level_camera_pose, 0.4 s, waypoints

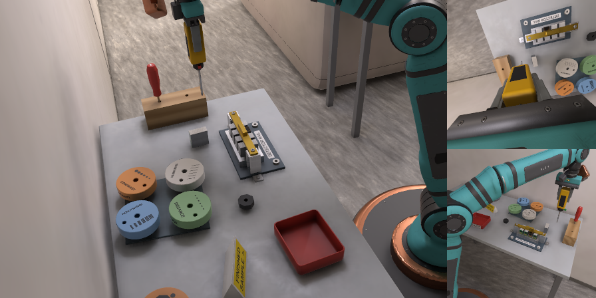R -123 547 1108, 0 100 0, 27 0 -96, 42. Camera 1672, -6 63 77, 100 9 0
R469637527500600500527500404042

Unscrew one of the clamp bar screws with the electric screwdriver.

R493638491500600500527500404032
